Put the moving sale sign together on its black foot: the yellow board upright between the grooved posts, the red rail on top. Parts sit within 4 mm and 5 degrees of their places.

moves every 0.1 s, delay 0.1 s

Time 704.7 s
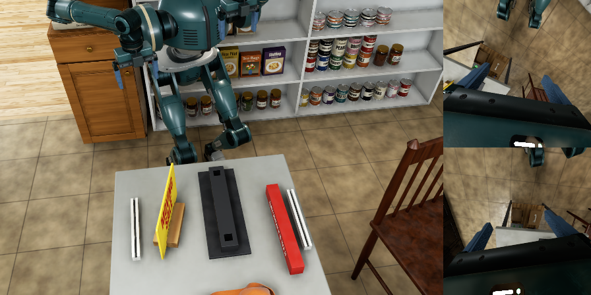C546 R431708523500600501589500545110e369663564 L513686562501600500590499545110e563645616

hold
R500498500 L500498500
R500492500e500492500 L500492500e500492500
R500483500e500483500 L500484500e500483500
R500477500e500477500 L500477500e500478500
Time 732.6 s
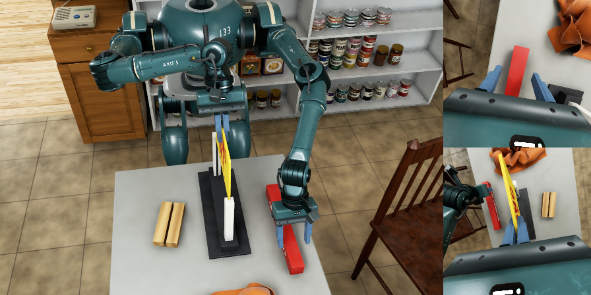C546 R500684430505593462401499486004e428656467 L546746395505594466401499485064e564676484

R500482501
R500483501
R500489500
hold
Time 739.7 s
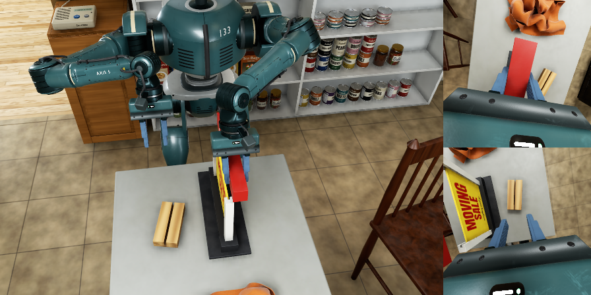C546 R455702445504592462401498485040e381670481 L504701413505594467401501487036e549645488

hold
hold
hold
L500503500
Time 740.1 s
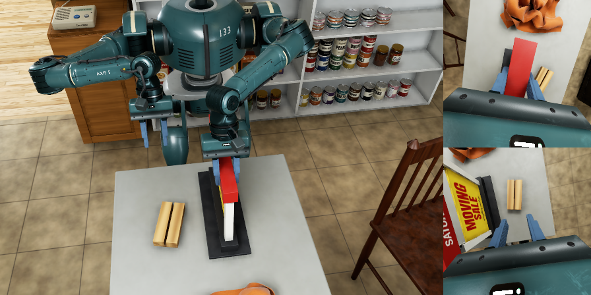C546 R455702445504592462401498485040e381670480 L502702413504594467401500487036e548646488

L500507500500500501500
L500511500
L500512500
L500513501
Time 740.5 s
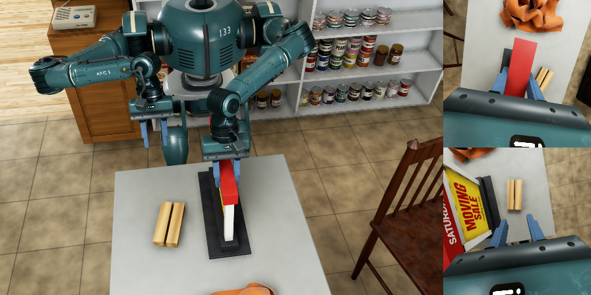C546 R455702444504592462401498485040e381670480 L502706413504594466401499487036e549647488

L500513501
L500513500
L500512500
L500507501
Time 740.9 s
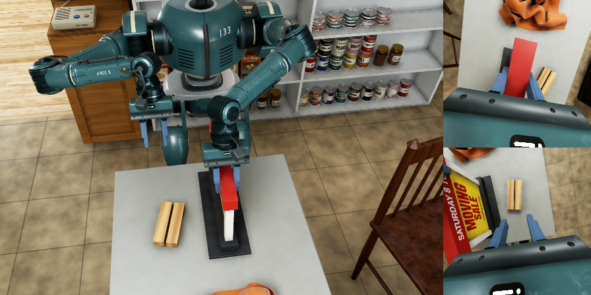C546 R455702444504592462401498485040e381670480 L502711413503594466401499487036e550649487

L500502501
hold
hold
L500502500500500500534
hold
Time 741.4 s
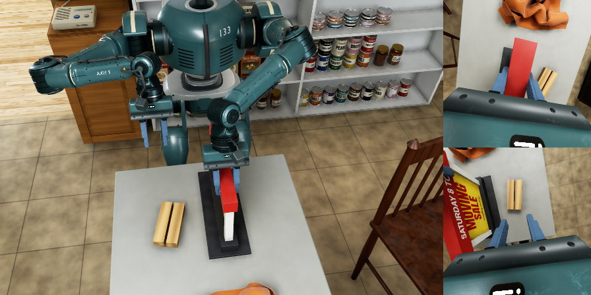C546 R455702445504592462401498485040e381670480 L502712413504594466401499487036e550649487

hold
hold
hold
hold
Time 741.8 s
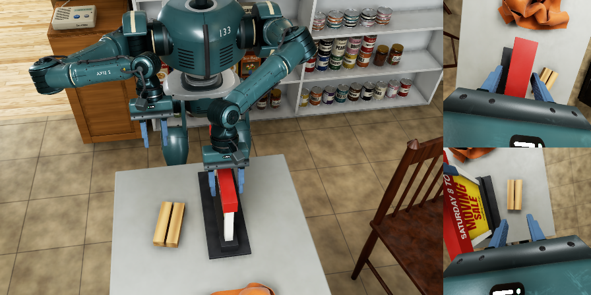C546 R455703445504592462401498485040e381670480 L502713413504594466401499487069e550650487

hold
hold
L500491500e497493502
L500476500
L500465501
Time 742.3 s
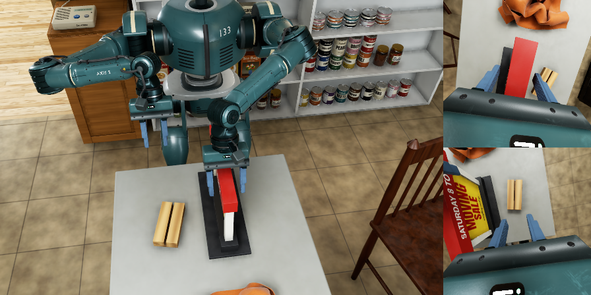C546 R455702444504592462401498485040e381669480 L502710413504594466401499487070e549647488

L501462502
L503462506
L507464513
L511468520
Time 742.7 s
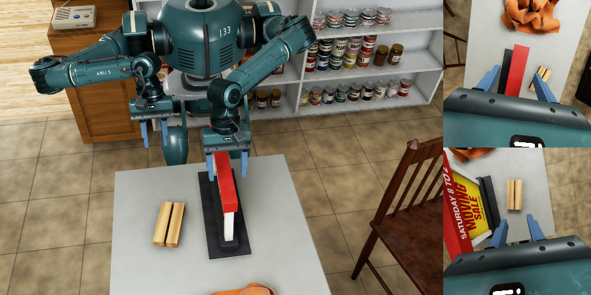C546 R455703444504592462401498485040e381670480 L502694415504594466401499487070e551640491

L514472525
L513481521
L507491511
hold
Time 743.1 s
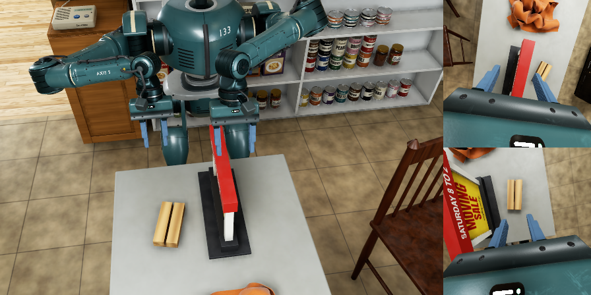C546 R455702445504592462401498485040e381670480 L508684424504594466401499487070e558634497

L499501500
hold
hold
hold
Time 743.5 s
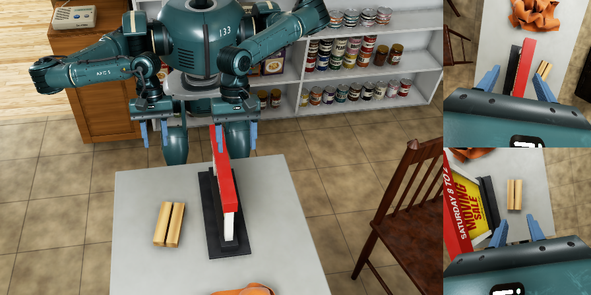C546 R455702445504592462401498485040e381670480 L508684424504594466401500487070e558634497

hold
hold
hold
hold
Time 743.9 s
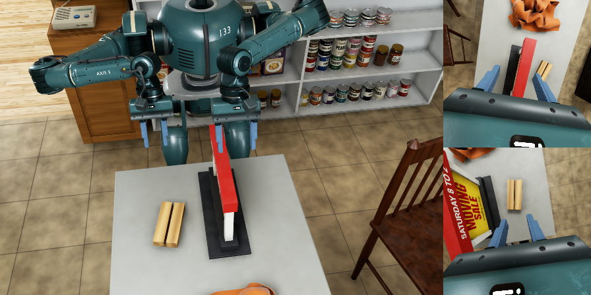C546 R455702444504592462401498485040e381670480 L508684424504594466401500487070e558634497

hold
hold
